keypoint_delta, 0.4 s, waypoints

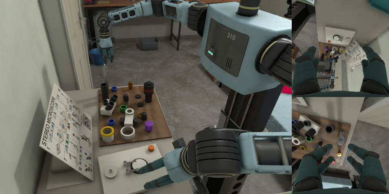R -216 561 1141, 0 100 0, -40 0 92, 35, tips 19 -26 131, 19 26 131, -19 25 131, -19 -26 131. L 63 464 339, -25 84 48, -89 0 -46, 112, tips 19 66 131, 19 -66 131, -19 -66 131, -19 66 131. Base. Camera 811, 1 59 81, 100 -1 0

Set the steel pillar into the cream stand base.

R500548501503500493499501501i500500500m500500500r500500500 L500500500500500500500500500 B500500500
